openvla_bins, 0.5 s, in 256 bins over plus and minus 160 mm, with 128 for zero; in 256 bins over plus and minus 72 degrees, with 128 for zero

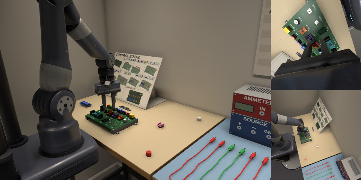R -125 79 989, 3 94 33, -90 17 -40, 32. Base. Camera 1315, -4 -95 -32

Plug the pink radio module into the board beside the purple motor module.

235 134 96 136 200 152 74 128 128 128
